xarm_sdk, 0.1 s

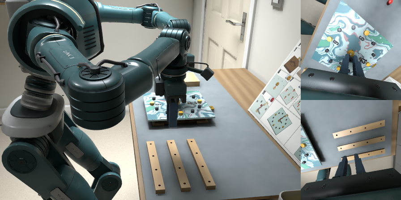R 346 -259 121, 0 1 -100, 1 -100 -1, 21. L 407 7 96, 0 0 -100, 92 39 0, 12. Base. Camera 218 -958 498, 9 91 -41, 99 -10 0
right.set_servo_cartesian([345.6, -258.9, 120.8, -179.7, -0.3, 0.3])
right.set_gripper_position(165)
left.set_servo_cartesian([406.5, 7.3, 95.6, 179.7, 0.0, 113.1])
left.set_gripper_position(95)
base.move(0.0, 0.0, 0.0)

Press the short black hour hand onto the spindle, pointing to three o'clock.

right.set_servo_cartesian([345.5, -259.0, 120.7, -179.7, -0.3, 0.3])
right.set_gripper_position(161)
left.set_servo_cartesian([406.1, 8.8, 94.4, 179.7, 0.0, 113.1])
left.set_gripper_position(67)
base.move(0.1, -0.1, 0.0)
